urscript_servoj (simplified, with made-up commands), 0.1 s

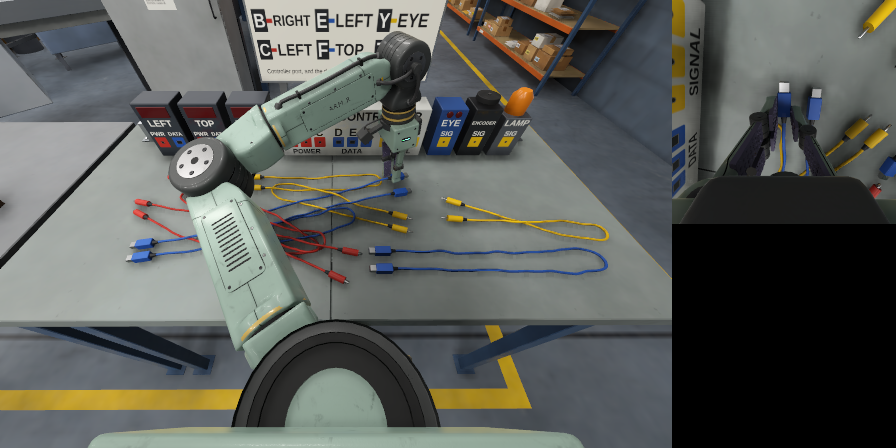R joints -38 96 71 102 -101 -99 7, 703 -143 37, 3 -13 -99, -96 -27 1, 16. Torso joints 566. Base. Head 0 52. Camera 231 0 429, 62 0 -78, 0 -100 0
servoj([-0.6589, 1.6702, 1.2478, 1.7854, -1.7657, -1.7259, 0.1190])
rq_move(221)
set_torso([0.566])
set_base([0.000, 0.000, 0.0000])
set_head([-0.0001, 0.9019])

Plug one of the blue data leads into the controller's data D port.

servoj([-0.6545, 1.6795, 1.2347, 1.7745, -1.7755, -1.7386, 0.1201])
rq_move(255)
